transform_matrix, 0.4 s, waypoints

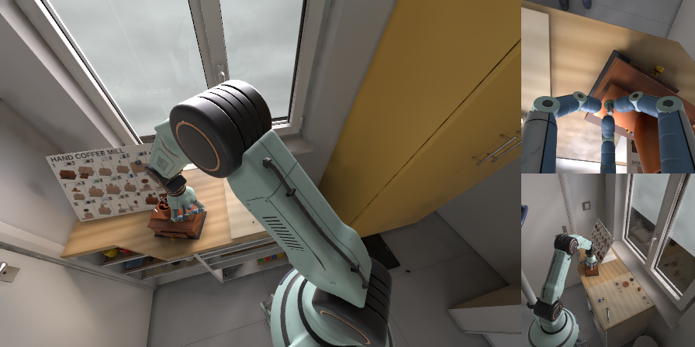R 457 255 113, -1 1 -100, 53 85 0, 20, tips 0 -18 132, 16 9 133, -15 9 132. Base. Camera 37 173 733, 57 -31 -76, -48 -88 0
matrix: -0.846 0.532 -0.014 0.457 0.532 0.846 0.010 0.255 0.017 0.001 -1.000 0.113; gripper: 0.020; thumb: 0.000 -0.018 0.132; index: 0.016 0.009 0.133; middle: -0.015 0.009 0.132
base: 0.000 0.000 0.000

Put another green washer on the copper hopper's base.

matrix: -0.846 0.533 -0.015 0.469 0.532 0.846 0.010 0.201 0.018 0.001 -1.000 0.136; gripper: 0.022; thumb: 0.000 -0.019 0.132; index: 0.016 0.010 0.133; middle: -0.016 0.010 0.132
